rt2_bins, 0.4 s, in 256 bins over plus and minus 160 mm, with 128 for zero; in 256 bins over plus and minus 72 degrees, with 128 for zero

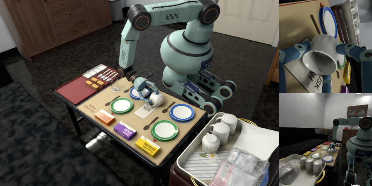R -75 -380 480, 94 -2 -35, 21 -78 59, 56, tips 0 -40 147, 26 15 145, -32 22 146. Base. Camera 533 -1086 1240, -57 55 -62, 74 67 -8

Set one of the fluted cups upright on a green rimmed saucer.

0 127 128 138 128 129 128 181 128 128 128 128 128 129 127 127 128 128 128 128
